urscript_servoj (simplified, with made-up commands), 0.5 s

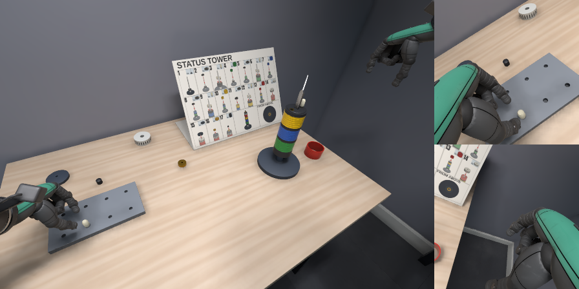R joints 96 63 -50 49 76 -80 -20, 589 -593 1055, 0 0 -100, 100 1 0, 49, tips 15 3 125, 15 90 126, 6 43 74, -10 40 66, -22 39 59. L joints 75 81 -84 130 45 -47 76, 466 219 826, 3 -29 -96, -100 -9 0, 13, tips 15 -27 125, 15 -66 125, 7 -44 74, -10 -40 66, -22 -39 59. Torso joints 201. Base. Head -14 31. Camera 165 -21 1256, 73 -20 -66, -23 -97 4
right: servoj([1.6770, 1.1082, -0.8700, 0.8504, 1.3234, -1.4026, -0.3552])
right: rq_move(125)
right: set_thumb([0.015, 0.003, 0.125])
right: set_index([0.015, 0.090, 0.126])
right: set_middle([0.006, 0.043, 0.074])
right: set_ring([-0.010, 0.040, 0.066])
right: set_little([-0.022, 0.039, 0.059])
left: servoj([1.3087, 1.4187, -1.4748, 2.2637, 0.7808, -0.8157, 1.3185])
left: rq_move(220)
left: set_thumb([0.015, -0.027, 0.125])
left: set_index([0.015, -0.066, 0.125])
left: set_middle([0.007, -0.044, 0.074])
left: set_ring([-0.010, -0.040, 0.066])
left: set_little([-0.022, -0.039, 0.059])
set_torso([0.201])
set_base([0.000, 0.000, 0.0000])
set_head([-0.2361, 0.5429])

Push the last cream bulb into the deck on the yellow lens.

right: servoj([1.6768, 1.1083, -0.8699, 0.8520, 1.3235, -1.4023, -0.3541])
right: rq_move(126)
right: set_thumb([0.015, 0.004, 0.125])
right: set_index([0.015, 0.091, 0.126])
right: set_middle([0.006, 0.044, 0.074])
right: set_little([-0.021, 0.039, 0.059])
left: servoj([1.2599, 1.3765, -1.4959, 2.2319, 0.6889, -0.7915, 1.3750])
left: rq_move(229)
left: set_thumb([0.015, -0.031, 0.125])
left: set_index([0.015, -0.063, 0.125])
left: set_little([-0.021, -0.039, 0.059])
set_base([0.000, 0.000, 0.0003])
